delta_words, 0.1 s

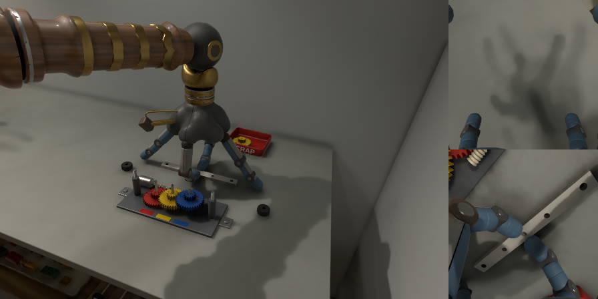R -39 370 521, 0 100 1, 33 0 94, 12, tips 0 -15 163, 143 0 161, 0 16 163, -141 0 162. L -696 240 645, 63 69 -37, -20 -31 -93, 195, tips 0 110 179, 110 0 179, 0 -110 179, -110 0 179. Base. Camera 374, 3 50 87, 100 -6 0

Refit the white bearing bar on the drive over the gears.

R down 1 close 12t500504498i499500501m500494496r499501499 L right 0 B500500500
